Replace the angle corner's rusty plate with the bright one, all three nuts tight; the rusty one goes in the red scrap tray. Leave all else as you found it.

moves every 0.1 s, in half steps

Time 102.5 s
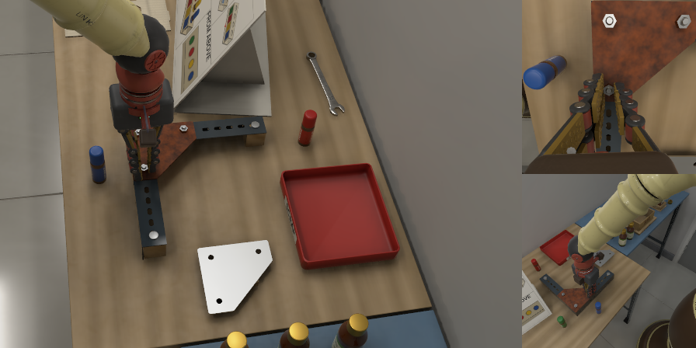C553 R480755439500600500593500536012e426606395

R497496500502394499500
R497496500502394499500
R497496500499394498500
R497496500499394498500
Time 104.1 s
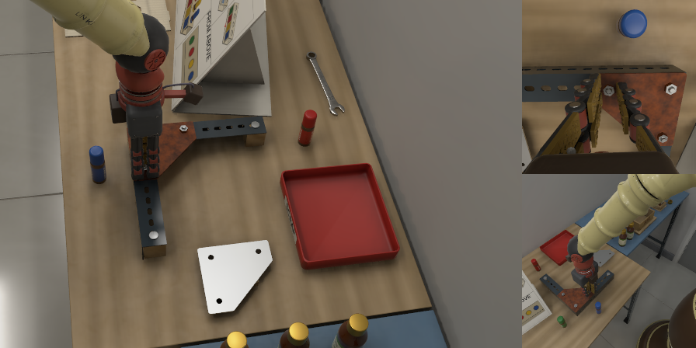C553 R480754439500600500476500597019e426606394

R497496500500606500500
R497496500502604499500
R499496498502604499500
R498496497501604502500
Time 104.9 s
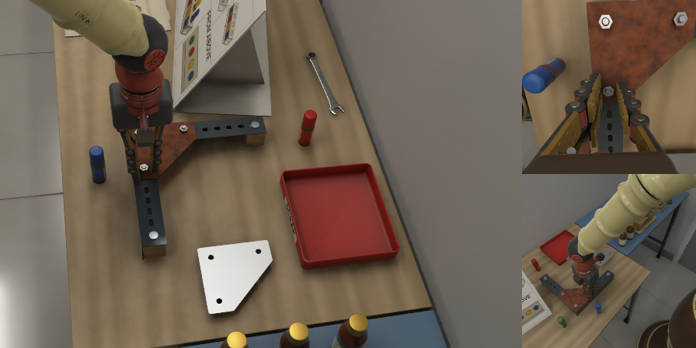C553 R480755440500600500599500513019e426606394

R496496498501604502500
R498496497501604502500
R499496498500606500500
R499496498500606500500
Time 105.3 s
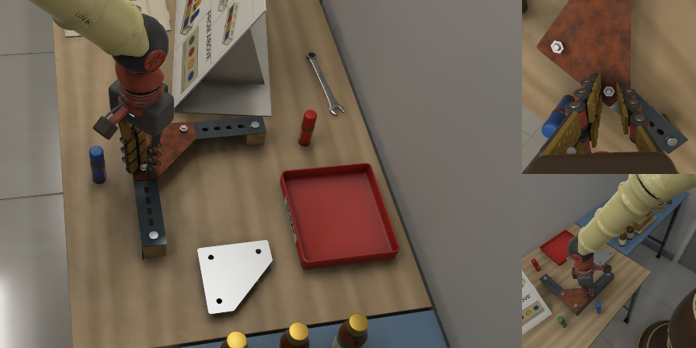C553 R480755439500600500584500446019e426606394

R497496500501604502500
R497496500501604502500
R498496497500604500500
R498496497500604500500
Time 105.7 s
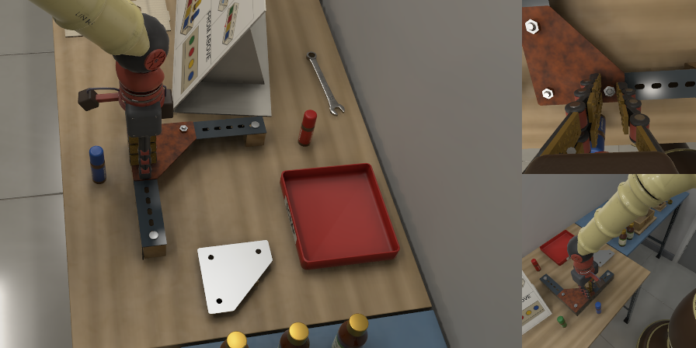C553 R480755439500600500510500401019e426607394

R497496500500606500500
R497496500501606502500
R499498498503604500500
R499496498502604499500
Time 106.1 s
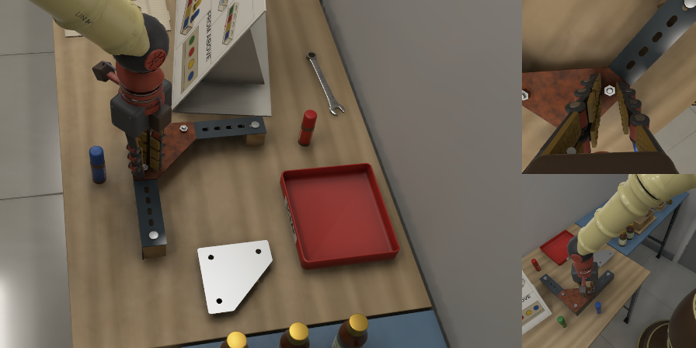C553 R480755440500600500444500417019e426607394

R496496498500604500500
R496496498501606502500
R499498498501600502481
R499496498500566500500
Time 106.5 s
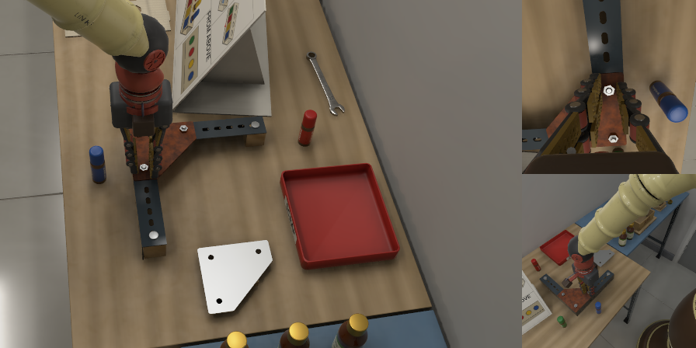C553 R480755439500600501402500482019e426607394

R498496497500530500500
hold
R497496500500502500500
hold
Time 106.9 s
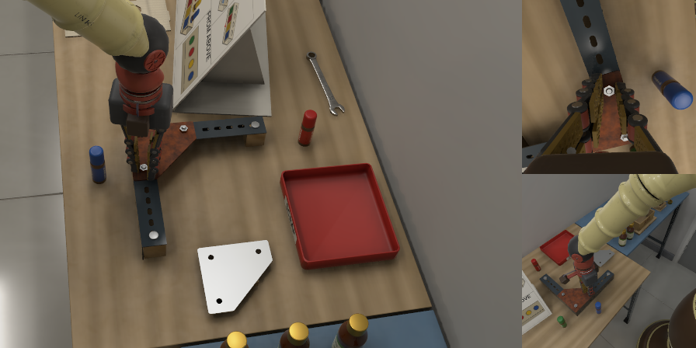C553 R480754439500600500400500505013e426607394

hold
hold
hold
R499496498502456499500
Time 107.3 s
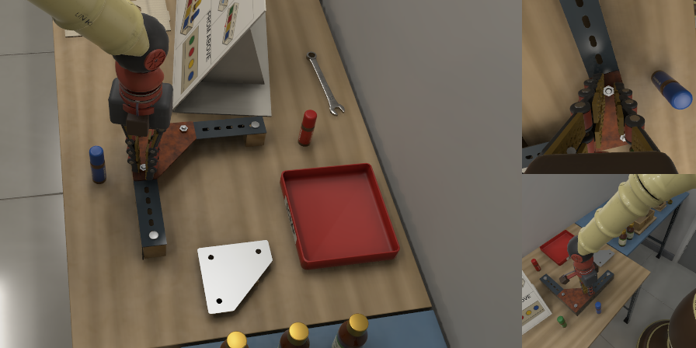C553 R480755439500600500400500505011e426607394

R499496498500410497500
R500496500500394497500
R500496500499394498500
R500496500499394498500
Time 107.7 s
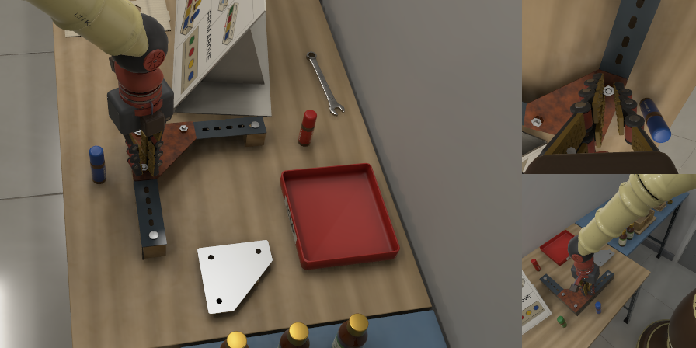C553 R480754439500600500423500436011e426607394

R500496500500394500500
R498496501500394500500
R498496501500396497500
R498496501500394497500
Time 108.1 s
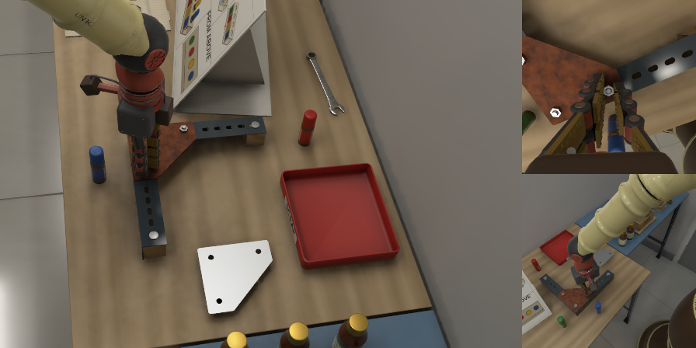C553 R480754439500600500483500402011e425607394

R498496501500394500500
R498496501500394500500
R497496500502394499500
R497496500502394499500
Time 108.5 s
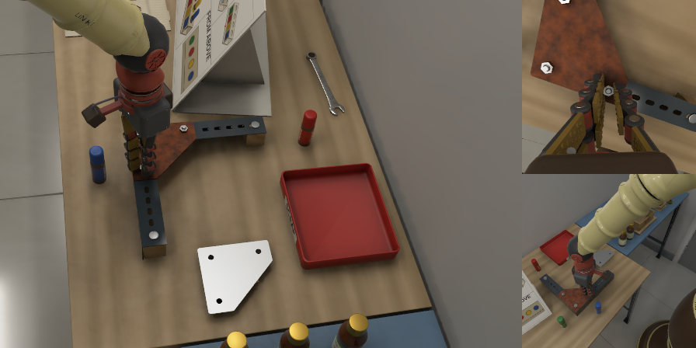C553 R480754439500600500559500419011e425607394

R497496500500394497500
R497496500500394497500
R497496500499394498500
R497496500499396498500
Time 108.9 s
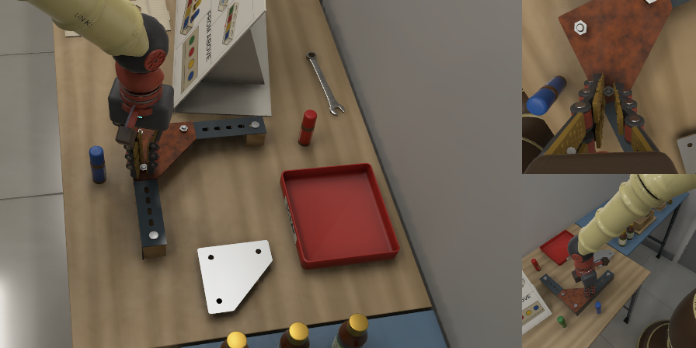C553 R480754439500600500600500497011e425607394

R497496500499396498500
R497496500500394500500
R497496500502394499500
R497496500500394497500
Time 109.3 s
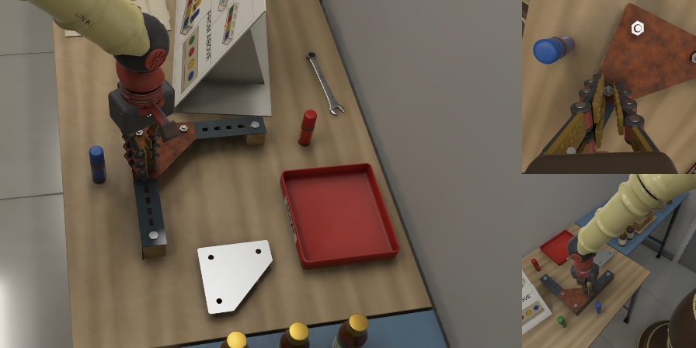C553 R480754439500600500572500569011e425607393

R497496500499394498500
R497496500500394500500
R497496500500394500500
R499496498500394497500
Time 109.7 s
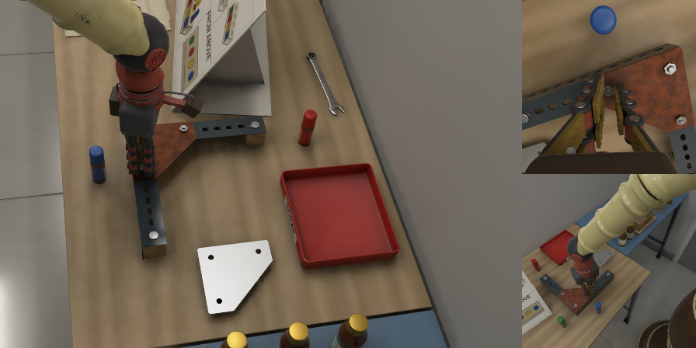C553 R480754440500600500499500600011e425607394

R499496498500402497510
R499496498500440500509
R499496498500478500500
hold
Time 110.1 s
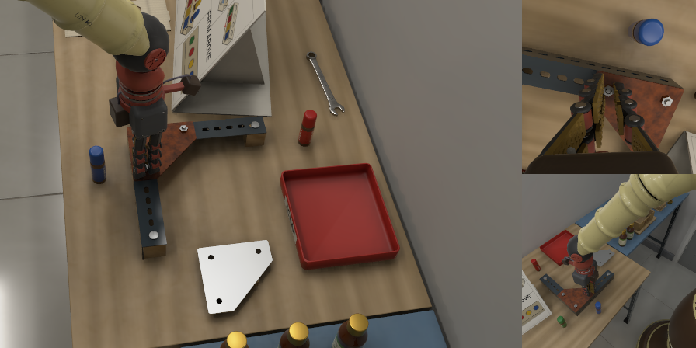C553 R480754439500600500454500589011e425607393

hold
hold
R497498500500508500500
R497496500500546500500
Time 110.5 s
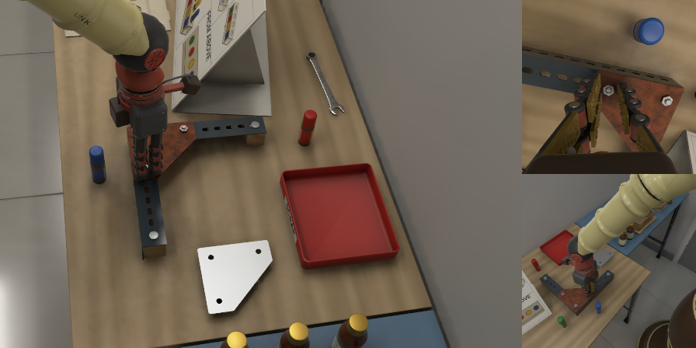C553 R480754440500600500454500589020e425607393

R498496497500584500500
R498496497500600500500
R496496498500604500500
R497496500503606500500
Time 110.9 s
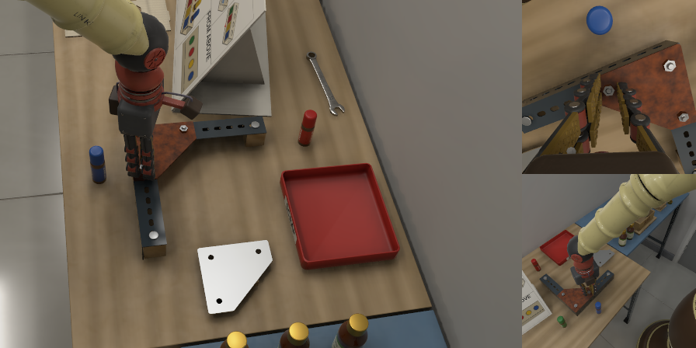C553 R480754439500600500524500597020e425607393

R499498498503606500500
R498498497500604500500
R499496498498604501500
R497496500501606502500
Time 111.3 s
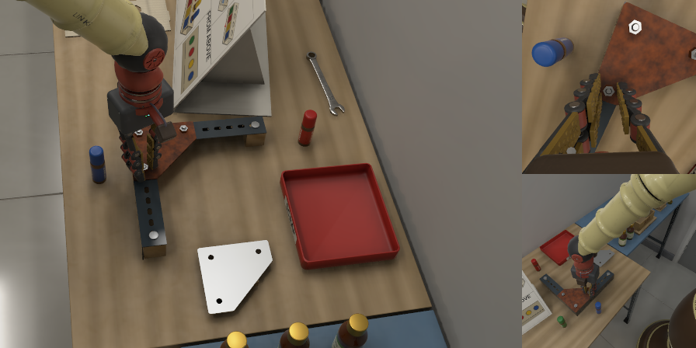C553 R480754439500600500586500550020e425607393

R497496500501606502500
R498496497500604500500
R499496498500604500500
R497498500501604502500
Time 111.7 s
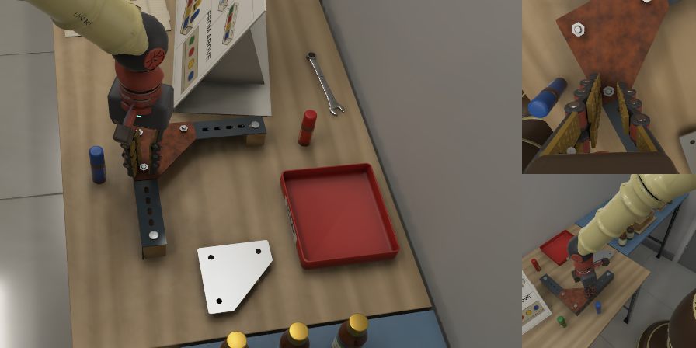C553 R480754439500600500599500483020e425607393

R497498500501604502500
R498496497500606500500
R498496497500606500500
R497496500500604500500
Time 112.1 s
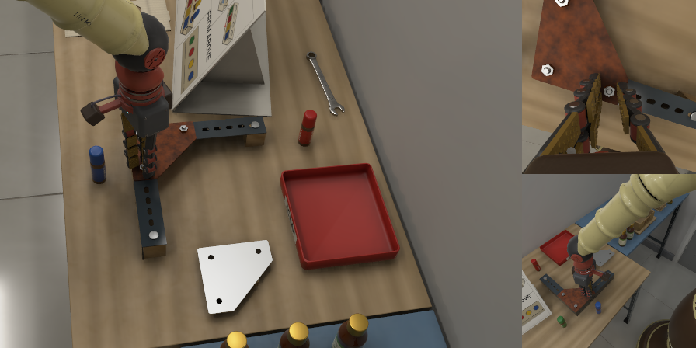C553 R480754439500600500548500412020e425607393

R499496498501604502500
R499496498503604500500
R498496497502604499500
R496496498500604500500
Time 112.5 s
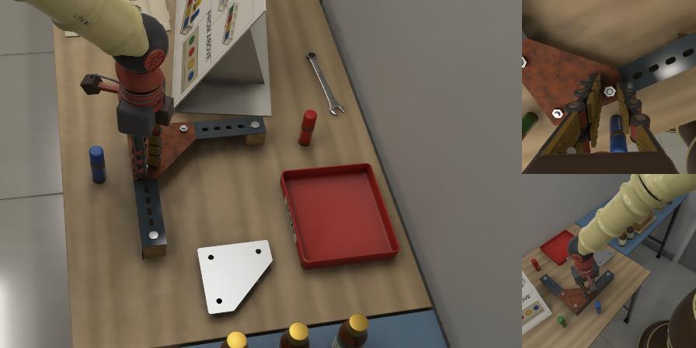C553 R481754440500600501481501402020e425607393

R497496500501606502500
R497496500501606502500
R499496498500604500500
R499496498500604500500
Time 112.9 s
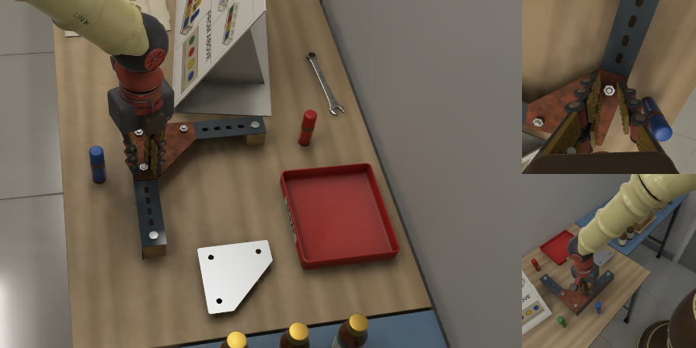C553 R480754440500600500411500454020e425607393

R497496500501598502480
R496496498500566500500
R498496497500532500500
hold
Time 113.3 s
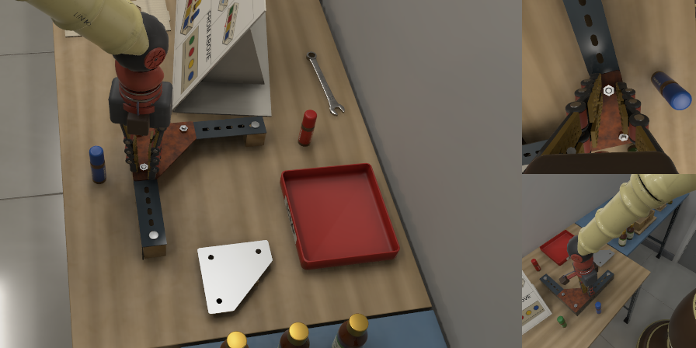C553 R480754439500600500400500504016e425608393

hold
hold
hold
hold
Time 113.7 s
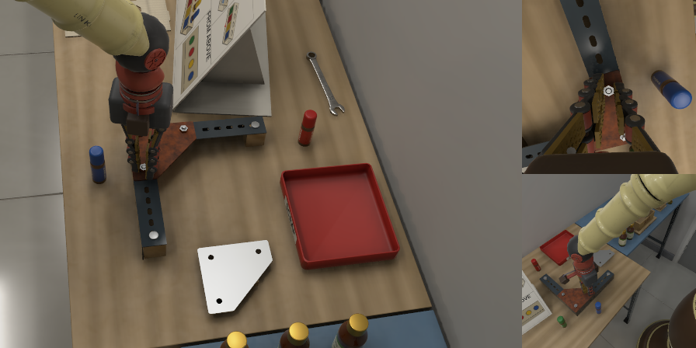C553 R480754439500600500400500504012e425608393

hold
hold
R500496500
Re510496510
hold
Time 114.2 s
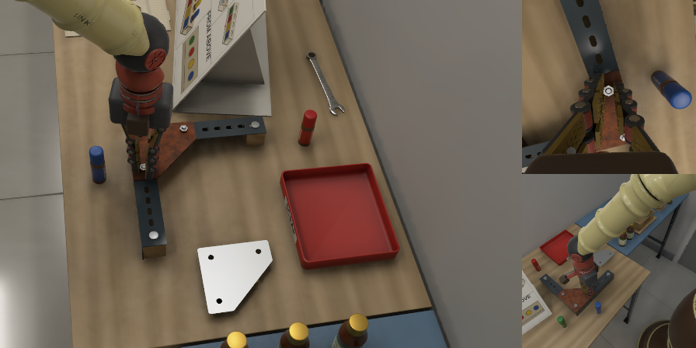C553 R480754439500600500400500504011e425607393

hold
hold
R500496500500456497500
R500494500500410497500
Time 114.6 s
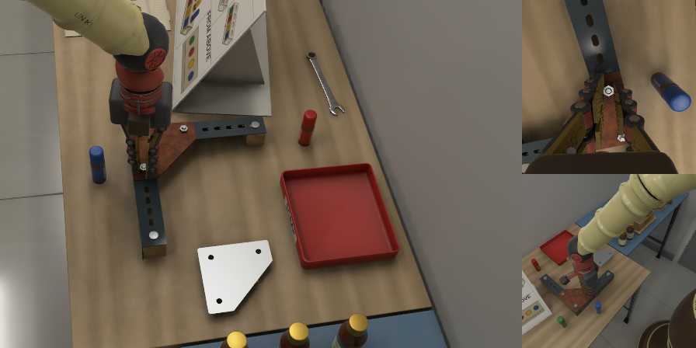C553 R480754439500600500400500500011e425607394

R500494500502394499500
R500494500502394499500
R500494500500394497500
R500494500500394497500
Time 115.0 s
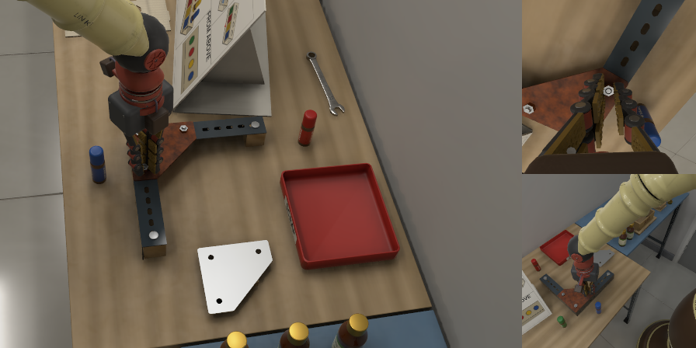C553 R480754439500600500429500429011e425607393

R500494500500392497500
R500494500500392497500
R500494500500394497500
R500494500499394498500
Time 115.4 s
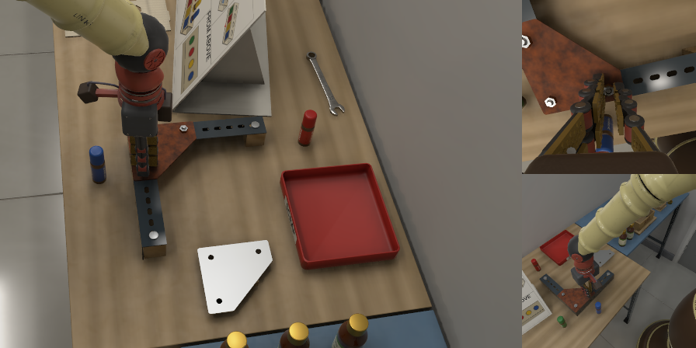C553 R480754439500600500502500400011e425607393

R500494500499394498500
R498494501502394499500
R498494501502394499500
R498494501500394497500
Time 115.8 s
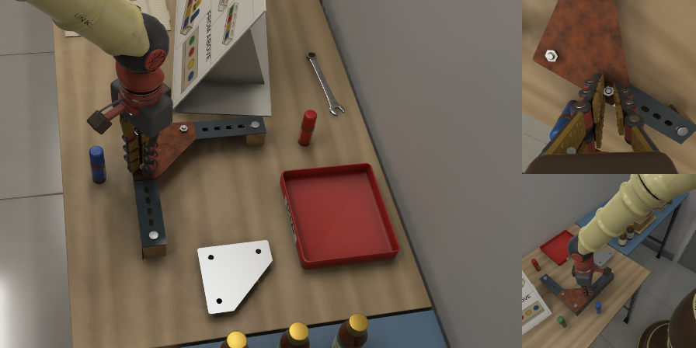C553 R480754439500600500580500440011e425607393

R498494501499394498500
R498494501499394498500
R497494500500394497500
R497494500502394499500
